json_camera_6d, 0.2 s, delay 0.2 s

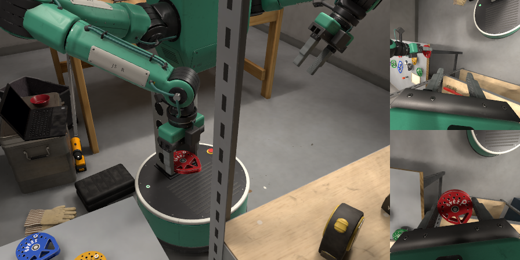R -32 78 864, -2 82 57, 67 -41 62, 75. L 284 -166 885, -55 75 37, 74 23 63, 54. Camera 666, 0 -82 -58
{"right": {"position": [-0.032, 0.078, 0.864], "rotation": [-0.741, -0.395, 0.543, 0.671, -0.413, 0.615], "gripper": 0.075}, "left": {"position": [0.284, -0.166, 0.885], "rotation": [-0.384, -0.617, 0.687, 0.745, 0.233, 0.626], "gripper": 0.054}}

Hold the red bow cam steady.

{"right": {"position": [0.044, 0.036, 0.903], "rotation": [-0.907, -0.241, 0.345, 0.421, -0.516, 0.746], "gripper": 0.065}, "left": {"position": [0.283, -0.131, 0.913], "rotation": [-0.261, -0.633, 0.728, 0.636, 0.455, 0.624], "gripper": 0.054}}
